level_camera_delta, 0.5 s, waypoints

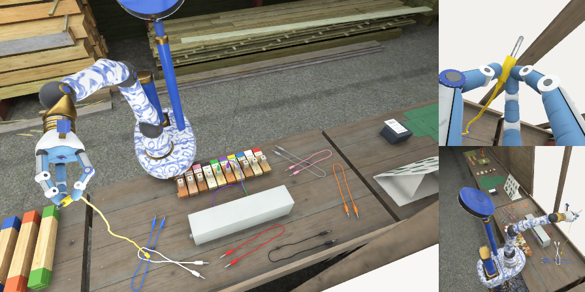R -328 406 208, 28 30 -91, -95 -3 -31, 6, tips 0 -22 146, 7 1 148, -3 1 145. Base. Camera 1092, -2 77 64, 100 3 0

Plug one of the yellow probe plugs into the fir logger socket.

R500500500500500500511t500518492i473487479m522488483
